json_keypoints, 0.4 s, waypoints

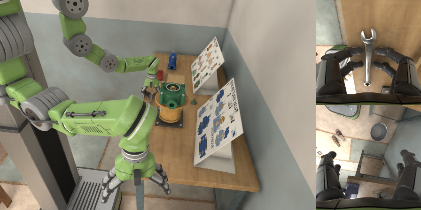R 446 -359 307, 0 -1 -100, 96 28 0, 126, tips 18 -82 142, 18 82 142, -18 82 142, -18 -82 142. L 382 484 -1, 0 0 -100, 100 2 0, 23, tips 19 20 131, 18 -19 131, -18 -19 131, -18 19 130. Base. Camera 511 -654 836, -6 78 -62, 99 11 5
{"right": {"points": [445.8, -357.8, 427.5, 375.4, -379.3, 307.8, 515.8, -339.0, 307.2], "thumb": [18.5, -82.2, 142.0], "index": [18.4, 82.0, 141.8], "middle": [-18.4, 82.3, 142.1], "ring": [-18.4, -82.2, 142.0]}, "left": {"points": [382.5, 484.5, 118.9, 403.3, 484.9, -1.2, 360.8, 484.0, -1.0], "thumb": [18.9, 19.6, 131.1], "index": [18.4, -19.0, 130.6], "middle": [-18.4, -18.8, 130.6], "ring": [-18.4, 18.9, 130.4]}, "base": [0.0, 0.0, 0.000]}

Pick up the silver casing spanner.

{"right": {"points": [445.4, -358.2, 427.5, 375.0, -379.6, 307.8, 515.5, -339.3, 307.2], "thumb": [18.5, -82.7, 141.5], "index": [18.4, 81.7, 141.8], "middle": [-18.4, 82.2, 142.2], "ring": [-18.4, -82.1, 142.2]}, "left": {"points": [381.0, 483.4, 114.3, 396.0, 484.0, -5.7, 365.8, 483.4, -5.7], "thumb": [18.9, 13.6, 130.1], "index": [18.4, -11.8, 130.3], "middle": [-18.4, -12.6, 130.2], "ring": [-18.4, 12.6, 130.1]}}
